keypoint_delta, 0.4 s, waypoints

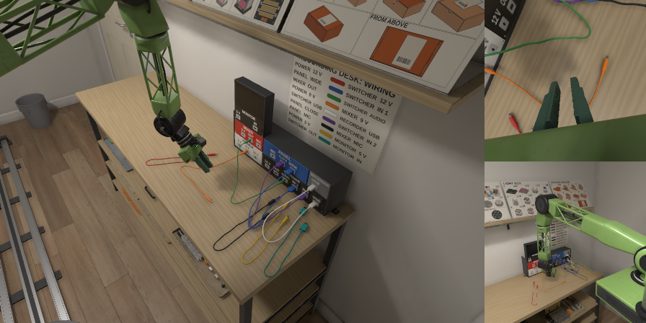R -119 789 882, 56 81 -17, -31 1 -95, 20. Base. Camera 1676, 1 65 76, 100 -1 0

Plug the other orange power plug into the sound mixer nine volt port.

R512506440482502438451502455 B500500500
